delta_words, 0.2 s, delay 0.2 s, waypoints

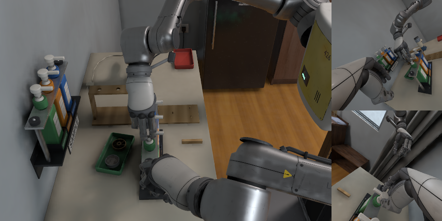R -57 630 637, 1 100 -3, 3 -3 -100, 16, tips 16 34 134, 26 66 135, 6 65 135, -11 47 60. L -20 575 413, -30 91 29, 65 42 -63, 30, tips 15 -28 134, 26 -73 135, 7 -74 135, -11 -43 71. Base. Camera 1638, -1 66 75, 100 2 0

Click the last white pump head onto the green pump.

R down 10 tipaway 0 close 15t501525491i497487496m500490496r500500500 L right 0 tipaway 0 open 1t500501500m500500500r500500500 B500500500
